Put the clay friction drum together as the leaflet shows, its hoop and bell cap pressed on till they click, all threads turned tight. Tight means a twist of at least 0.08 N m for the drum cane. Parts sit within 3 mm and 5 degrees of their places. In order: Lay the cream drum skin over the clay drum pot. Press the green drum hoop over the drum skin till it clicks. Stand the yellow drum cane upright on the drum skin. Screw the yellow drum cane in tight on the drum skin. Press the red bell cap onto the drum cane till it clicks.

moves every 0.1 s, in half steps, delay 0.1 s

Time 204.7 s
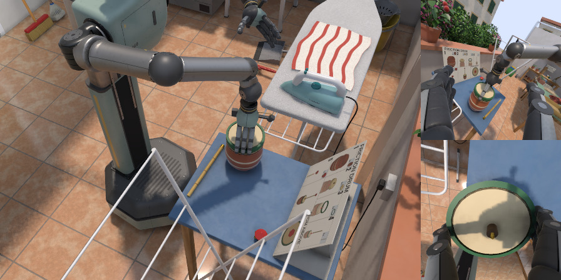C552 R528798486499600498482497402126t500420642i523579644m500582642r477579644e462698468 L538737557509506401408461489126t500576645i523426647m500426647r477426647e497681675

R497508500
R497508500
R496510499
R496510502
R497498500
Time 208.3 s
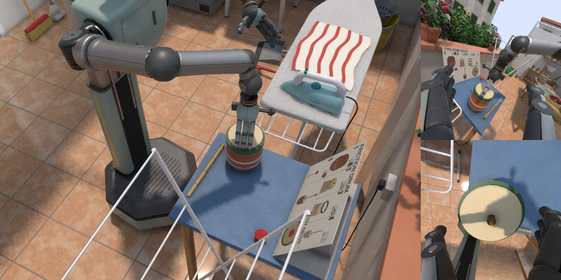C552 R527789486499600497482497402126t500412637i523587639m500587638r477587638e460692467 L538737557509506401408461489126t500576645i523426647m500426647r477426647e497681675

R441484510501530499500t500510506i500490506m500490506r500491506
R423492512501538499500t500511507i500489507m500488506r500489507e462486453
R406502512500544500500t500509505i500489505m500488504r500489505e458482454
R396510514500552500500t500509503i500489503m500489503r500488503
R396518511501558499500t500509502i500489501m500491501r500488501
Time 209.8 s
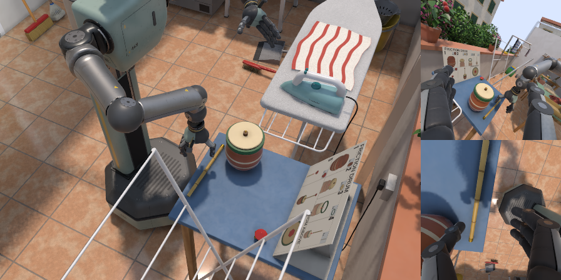C552 R483818479500600500404500528080t500444645i523543647m500542647r477542647e435713437 L538737557509506401408461489126t500576645i523426647m500426647r477426647e497682675

R526538475500526500500t500511500i500488500m500488500r500488500
R514520488499512499500t500511500i500488500m500488500r500488500
R503504497499504499500t500511500i500488500m500488500r500488500
R497498500t500511500i500494500m500495500r500495500
Rt500511500i500494500m500495500r500495500
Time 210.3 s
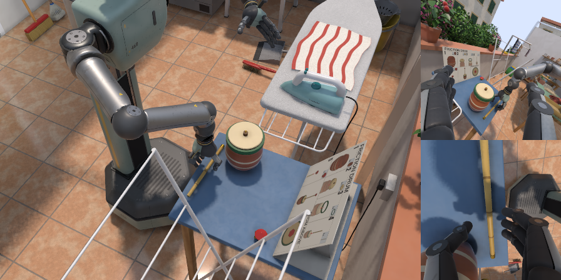C552 R490827474500600500413500549046t500460645i523524647m500523647r477523647e436721438 L539737557509506401408461489126t500576645i523426647m500426647r477426647e497681675

Rt500512500
R499502499t500512500m500498500
R499506499t500506500
R497508500501502499500t500504499i500497499m500497499r500497499
R497510500t500502500i500500499m500499500r500499500
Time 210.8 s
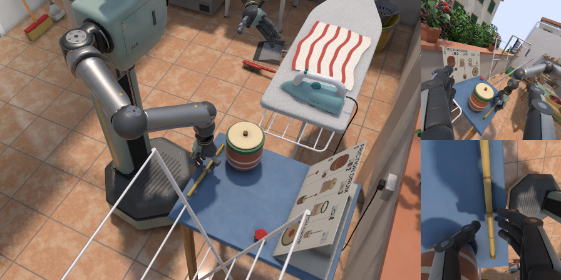C552 R490828474500600500413500549030t500473645i523520647m500520647r477520647e436722438 L538737557509506401408461489126t500576645i523426647m500426647r477426647e497681675

R499510499500502500500t500505500m500501500r500501500
R500510500t500505499i500499500m500499500r500499500
R500510500t500510497i500496499m500496499r500496499
R499510499t500502500i500501501m500501500r500501500
R499510499
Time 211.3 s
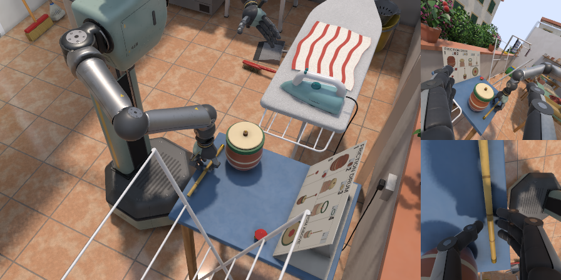C552 R490831474500600500414500550022t500478644i523518646m500518646r477518646e436724438 L538737557509506401408461489126t500576645i523426647m500426647r477426647e497681675

R497510500
R496510499i500501500
R496510499
R497510500
R499510501
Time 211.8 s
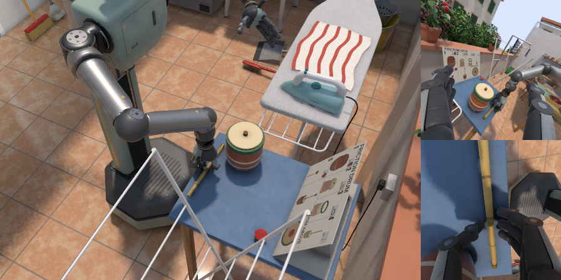C552 R490835473500600500414500550024t500479645i523520647m500520646r477520646e437726439 L538737557509506401408461489126t500576645i523426647m500426647r477426647e497681675

R497510500
R497510500
R497498500
hold
hold
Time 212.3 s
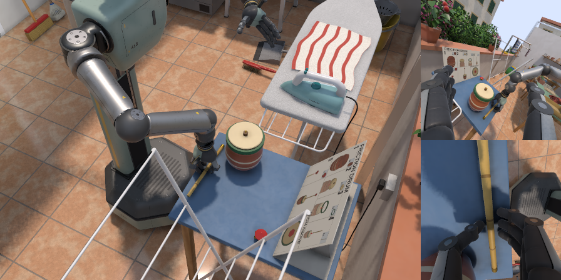C552 R490836474500600500413500550024t500479645i523520646m500520646r477520646e437727439 L538737557509506401408461489126t500576645i523426647m500426647r477426647e497681675

hold
hold
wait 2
Rt500504500i500496500m500496500r500496500
Rt500505500
Ri500495500m500495500r500495500
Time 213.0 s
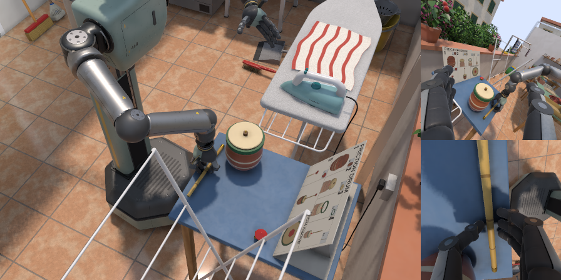C552 R490836474500600500414500550020t500481645i523518646m500518646r477518646e437727439 L538737557509506401408461489126t500576645i523426647m500426647r477426647e497681675

Rt500505500i500495500m500495500r500495500
Rt500505500i500495500m500496500r500495500
Rt500505500i500495500m500495500r500495500
Rt500502500i500495500m500495500r500495500
Rt500499500i500500499m500495500r500500499
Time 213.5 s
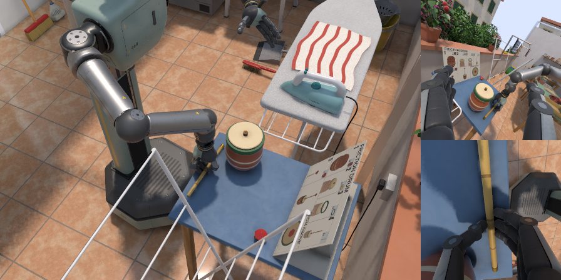C552 R490836474500600500414500550010t500485645i523513647m500513647r477513647e437727439 L538737557509506401408461489126t500576645i523426647m500426647r477426647e497681675

Rt500511496i500495498m500496498r500495498
Rt500525487i500488495m500490495r500489495
Rt500536477i500482492m500483491r500482492
Rt500535477i500481491m500481491r500481491
Ri500480491
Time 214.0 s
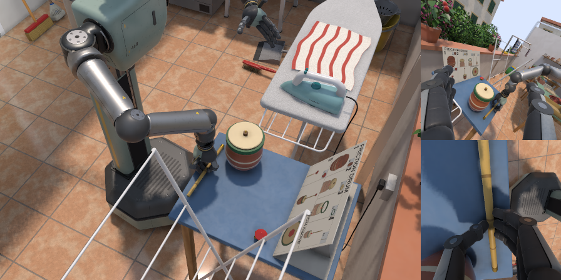C552 R490836473500600500414500550006t500488644i523512646m500512646r477511646e437727439 L539737557509506401408461489126t500576645i523426647m500426647r477426647e497681675

Rt500532479m500481491r500480491
R494488497
R490472496m500480490
R473466491503500491500t500525483i500484492m500485493r500485493
R456456486505500480500t500518488i500495498m500482492r500495498
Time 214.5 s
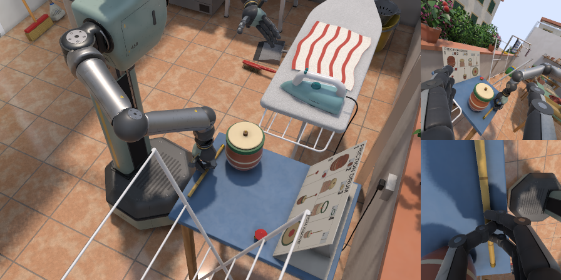C552 R488831473502600501413502550000t500505636i523494638m500512646r477494638e433724436 L539737557509506401408461489126t500576645i523426647m500426647r477426647e497681675

R446442482508502469500t500484509i500514508m500501500r500514508
R460450487506502470500t500487509i500511508m500497500r500511508
R482476496t500490508i500509507m500495500r500509507
hold
Rm500495500
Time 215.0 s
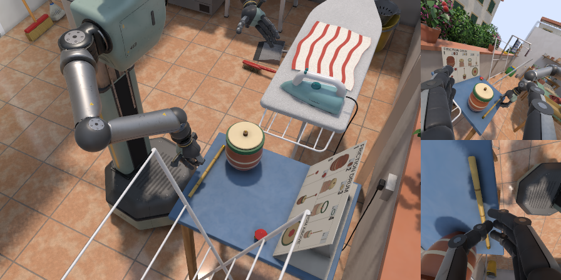C552 R480822470520598504415515551000t500494644i523504646m500510647r477504647e413721427 L538737557509506401408462489126t500576645i523426647m500426647r477426647e497681675

Rm500494500
Rt500510495i500494497m500493497r500494497
Rt500523486i500487493m500486493r500487493
Rt500518490i500491495m500489494r500491495
Rt500510495i500497499m500491496r500497499
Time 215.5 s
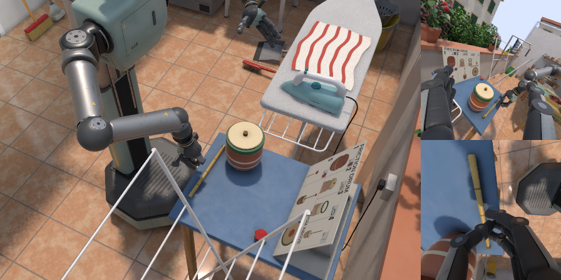C552 R480823470520598504415515551000t500499642i523497643m500510648r477497643e413721427 L538737557509506401408461489126t500576645i523426647m500426647r477426647e498681675

R506502500500500503500t500504497i500504502m500492496r500503502
R518508504499500510500t500494500i500512504m500498498r500512504
R528512508496500516500t500482502i500520504m500507499r500520504
R534516508495500520500t500479502i500521503m500510500r500521503
R534516508495500520500r500516501
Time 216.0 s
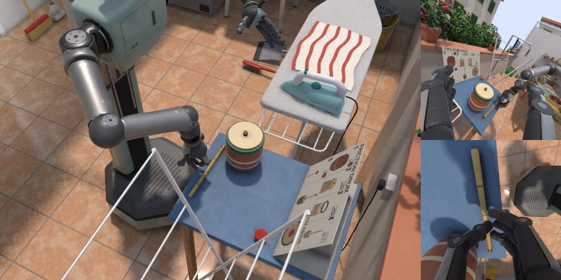C552 R485825471511599503414508551004t500491643i523508646m500513646r477508646e421721430 L538737557510506401408461489126t500576645i523426647m500426647r477426647e498681675

R527512506495500517500
R516508504497500511500m500502500r500504500
R506504503
Rt500500501i500501500
Rm500499500 L496498499
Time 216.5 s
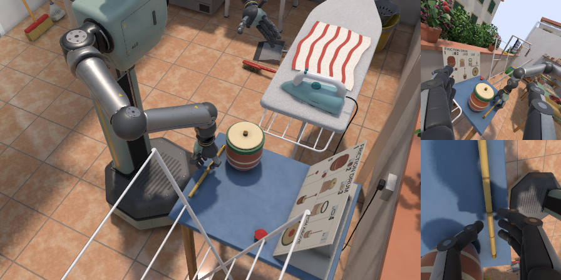C552 R491827473500600500414500551026t500477644i523519647m500521647r477520646e435722437 L539737557509506401408461489126t500576645i523426647m500426647r477426647e497681675

hold
hold
hold
R500498500
hold
hold
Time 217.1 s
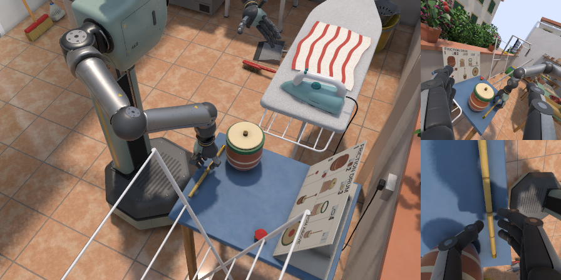C552 R491827473500600500414500551024t500478645i523520647m500520647r477520646e435722438 L539737557509506401408461489126t500576645i523426647m500426647r477426647e498681675

hold
R497502500
R497506500
R499508499499498501500
R499510499
R497510500
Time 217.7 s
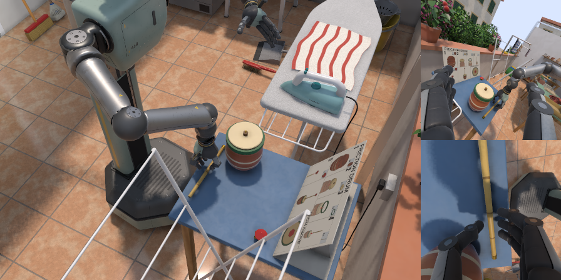C552 R491828472500600500414500551024t500478645i523520647m500520647r477520646e436723438 L538737557509506401408461489126t500576645i523426647m500426647r477426647e498681675

R497510500
R499510499
R499510499
R497510500
R497510500
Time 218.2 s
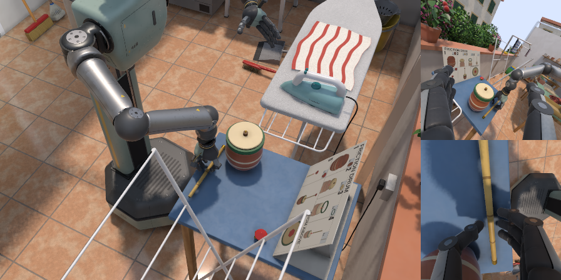C552 R491832472500600500414500550024t500478645i523520647m500520647r477520646e437725439 L538737557509506401408461489126t500576645i523426647m500426647r477426647e498681675

R497510500
R497510500
R497510500
R499508499
R499510499
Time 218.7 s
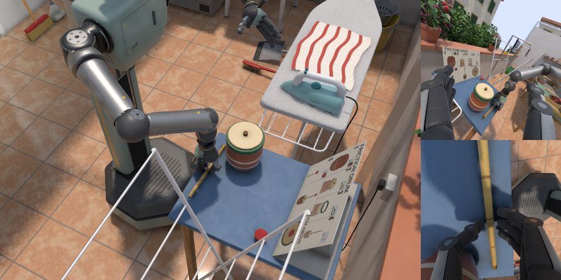C552 R491835472500600500414500550024t500478645i523520647m500520647r477520646e437727439 L539737557509506401408461489126t500576645i523426647m500426647r477426647e498681675

R497510500
R496510502
R497498500
hold
hold
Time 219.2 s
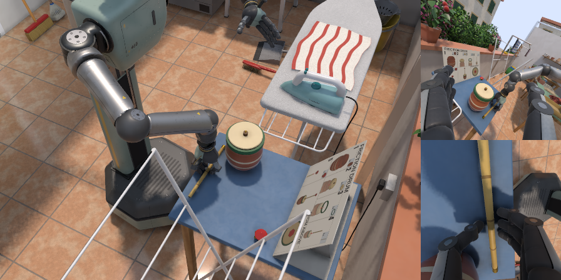C552 R491836472500600500414500550024t500478645i523520647m500520647r477520646e437727440 L538737557509506401408461489126t500576645i523426647m500426647r477426647e498682675

hold
hold
hold
R496502502
R494504503
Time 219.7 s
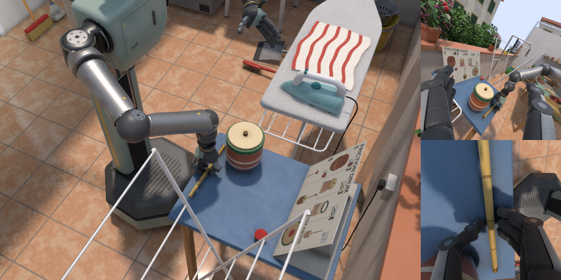C552 R491836472500600500414500550024t500478645i523520647m500520647r477520646e437727440 L538737557509506401408461489126t500576645i523426647m500426647r477426647e498681675

hold
R496504502
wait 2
Rt500504500i500496500m500496500r500497500
Rt500506500i500495500m500494500r500496500
Ri500495500r500496500
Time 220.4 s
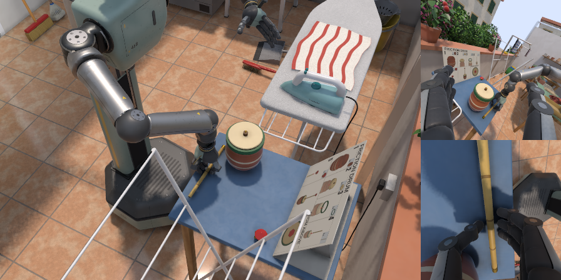C552 R491836473500600499414500550022t500478645i523518647m500518647r477519646e437727440 L538737557509506401408461489126t500576645i523426647m500426647r477426647e498682675

Rt500506500i500495500m500494500r500496500
Rt500506500i500495500m500494500r500496501
Rt500506500i500495500m500494500r500496501
Rt500506500i500495500m500494500r500495500
Rt500501499i500495499m500499499r500494499
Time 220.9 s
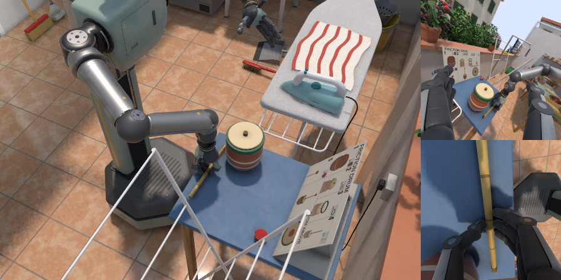C552 R491836473500600499414501550010t500483646i523512647m500511647r477513647e437727440 L538737557509506401408461489126t500576645i523426647m500426647r477426647e498682675

Rt500501499i500499500r500494500
Rt500504499i500499500m500497499r500499500
Rt500518493i500492497m500490497r500494497
Rt500531484i500485493m500483493r500487493
Rt500539475i500479489m500478489r500480489
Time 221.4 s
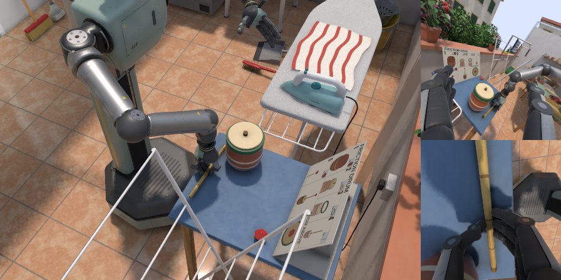C552 R491836473500600499414501550008t500484645i523510647m500510647r477510647e437727440 L538737557509506401408461489126t500576645i523426647m500426647r477426647e498682675

Rt500537476r500481490
Rt500536477
hold
R492496500500500500500
R489478500
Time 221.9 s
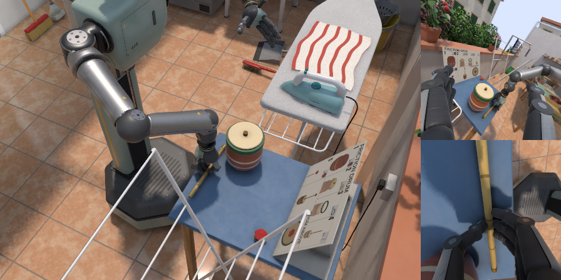C552 R491836473500600500413500550006t500486645i523509647m500509647r477509646e437727439 L539737557509506401408461489126t500576645i523426647m500426647r477426647e498682675

R484464502501500493500
R476456505505500480500
R472452509508500469500
R473444511509500459500
R481436512510500454500
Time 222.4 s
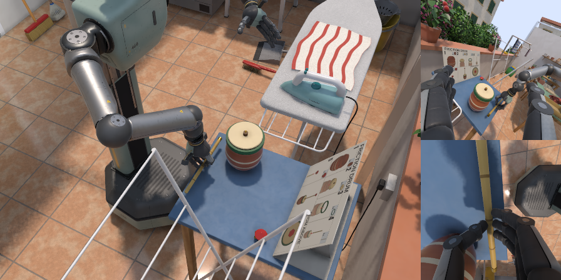C552 R486824475521598504415516550006t500486645i523509647m500509647r477509646e419723429 L538737557509506401408461489126t500576645i523426647m500426647r477426647e497681675

R490428513511500453500
R502426513514506453500
R510426512519512457500e394504487
R513428510527524462500e408502495
R517436508539540471500e429504499
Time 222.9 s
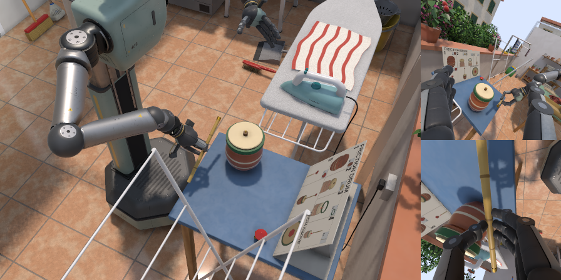C552 R487806478557581512430540559006t500486645i523509647m500509647r477509646e393723423 L538737557509506401408461489126t500576645i523426647m500426647r477426647e498682675

R520444508550550479500
R523446508559552481500
R521450507563550486500
R521450507566550488500
R521452507568548493500
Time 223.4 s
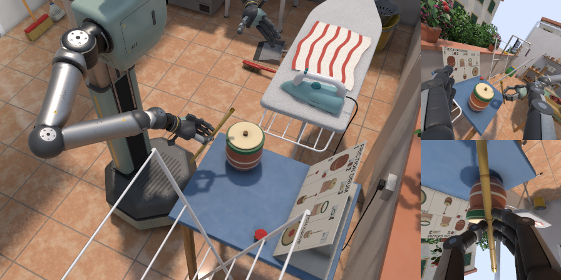C552 R494790480578560517477502597006t500486645i523509647m500509647r477509646e377726424 L538737557509506401408461489126t500576645i523426647m500426647r477426647e498682675

R524454506571546492500
R526456505573542492500
R523458505576538495500t500535478i500479489m500478489r500480490e501504501
R524458504578538497500
R526458505578536497500
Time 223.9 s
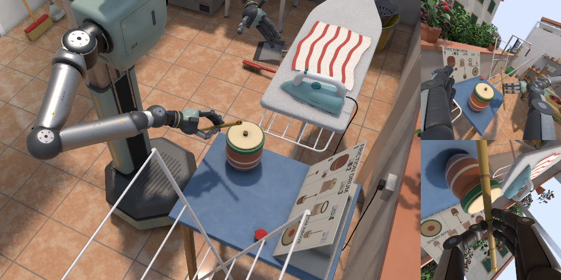C552 R502777482589542520513437577006t500486645i523509646m500509647r477509646e377728425 L538737557509506401408461489126t500576645i523426647m500426647r477426647e498682675

R527458506582532498500
R527460506582528501500
R527460504585526501500
R527462504585526501500
R528462505585522501500e521514501
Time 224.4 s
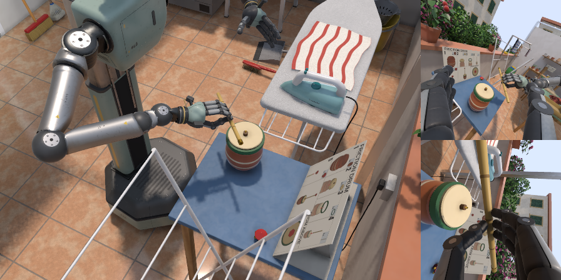C552 R509767483594527521525404513006t500486645i523509646m500509647r477509646e379732425 L538737557509506401408461489126t500576645i523426647m500426647r477426647e498682675

R528462505586520502500e524514501
R528464502586516502500e524518504
R527466504586514502500e526520505
R528466502589512502500
R528468505591508503500
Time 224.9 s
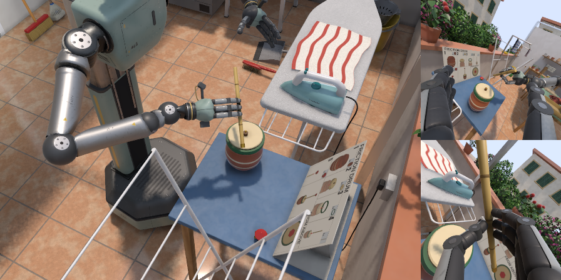C552 R518757484597512521523427436006t500486645i523509646m500509647r477509646e385736426 L538737557509506401408461489126t500576645i523426647m500426647r477426647e498682675

R526472505586506505500
R521478504579504504500
R516484501568502504500
R508492500551500507500t500534479e511506503
R503496500533500506500
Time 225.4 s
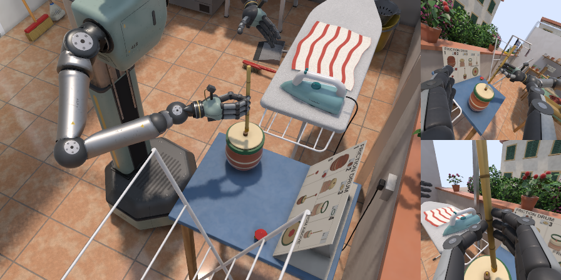C552 R525751485598500522522490403006t500486645i523509646m500509647r477509646e390743428 L539737557509506401408461489126t500576645i523426647m500426647r477426647e498682675

R500498500
hold
hold
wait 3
R494498500
hold
